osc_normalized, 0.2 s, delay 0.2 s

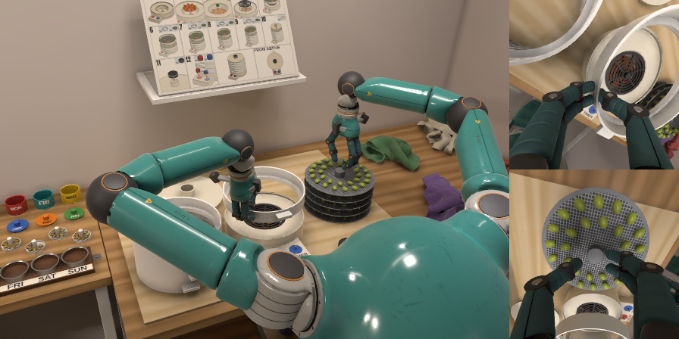R 572 -217 160, 1 0 -100, -97 -25 -1, 34, tips 0 -26 146, 12 25 147, -12 25 147. L 447 127 149, 19 -19 -96, 68 -68 27, 0, tips 0 8 144, 12 -5 145, -12 -5 146. Base. Camera -452 499 874, 78 -34 -52, -39 -92 1

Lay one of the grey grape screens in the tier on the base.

[0.000, 0.000, 0.000, 0.001, 0.000, 0.015, 0.47, 0.000, 0.000, 0.000, 0.000, 0.000, 0.000, 0.000, 0.000, 0.000, 0.002, -0.003, -0.015, 0.000, 0.000, 0.000, 1.00, 0.000, 0.000, 0.000, 0.000, 0.000, 0.000, 0.000, 0.000, 0.000, 0.000, 0.000, 0.000]
